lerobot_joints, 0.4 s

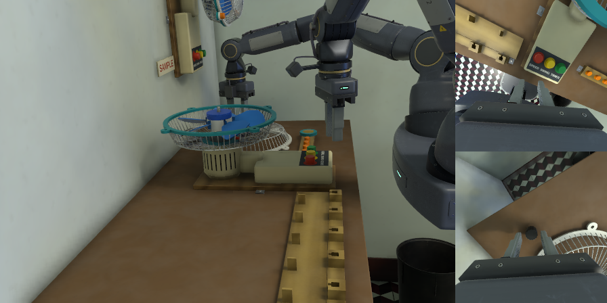R joints 34 64 39 44 -55 79 -70, 619 -434 33, 0 0 -100, -92 40 0, 40. L joints -7 28 35 123 -39 54 -91, 311 48 121, 0 0 -100, 34 -94 0, 28. Torso joints 469. Base. Camera 311 1009 407, 23 -92 -31, -97 -21 -8
{"right_j1.pos": 34.0, "right_j2.pos": 64.1, "right_j3.pos": 39.2, "right_j4.pos": 43.5, "right_j5.pos": -55.3, "right_j6.pos": 78.5, "right_j7.pos": -70.3, "right_grip.pos": 36, "left_j1.pos": -7.0, "left_j2.pos": 28.0, "left_j3.pos": 34.6, "left_j4.pos": 123.2, "left_j5.pos": -39.3, "left_j6.pos": 54.4, "left_j7.pos": -90.6, "left_grip.pos": 25, "t1.pos": 468.5, "forward.pos": 0.0, "left.pos": 0.0, "turn_left.pos": 0.0}

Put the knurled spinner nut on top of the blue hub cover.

{"right_j1.pos": 34.4, "right_j2.pos": 65.0, "right_j3.pos": 38.6, "right_j4.pos": 44.2, "right_j5.pos": -55.5, "right_j6.pos": 76.9, "right_j7.pos": -70.0, "right_grip.pos": 36, "left_j1.pos": -7.0, "left_j2.pos": 28.0, "left_j3.pos": 34.6, "left_j4.pos": 123.2, "left_j5.pos": -39.3, "left_j6.pos": 54.4, "left_j7.pos": -90.6, "left_grip.pos": 25, "t1.pos": 468.5, "forward.pos": 0.0, "left.pos": 0.2, "turn_left.pos": 0.0}
